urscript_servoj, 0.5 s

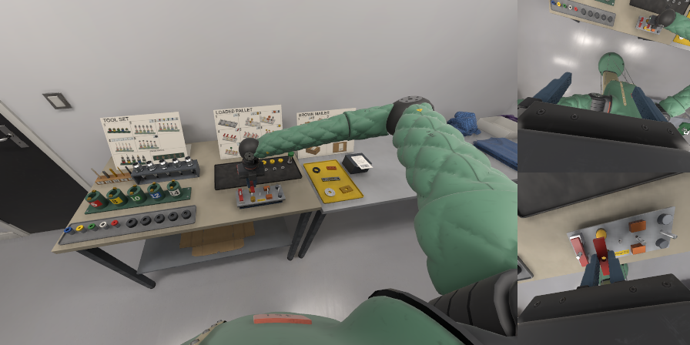R joints 87 36 -108 112 -101 73 -102, 667 -74 125, 1 0 -100, 1 -100 0, 17. L joints 161 54 -105 112 -34 113 -116, 418 262 870, 0 0 -100, 0 -100 0, 110. Torso joints 830. Base. Head -10 45. Camera 141 -13 741, 69 -12 -71, -17 -98 0
servoj([1.5160, 0.6282, -1.8861, 1.9632, -1.7669, 1.2667, -1.7784]) # right
rq_move(216) # right
servoj([2.8110, 0.9344, -1.8401, 1.9498, -0.6011, 1.9677, -2.0183]) # left
rq_move(0) # left
set_torso([0.830])
set_base([0.000, 0.000, 0.0000])
set_head([-0.1745, 0.7844])

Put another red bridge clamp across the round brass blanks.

servoj([1.4955, 0.6238, -1.8924, 1.9493, -1.7751, 1.2555, -1.7794]) # right
rq_move(255) # right
servoj([2.8120, 0.9344, -1.8397, 1.9507, -0.6007, 1.9677, -2.0173]) # left
set_base([0.000, 0.000, -0.0004])
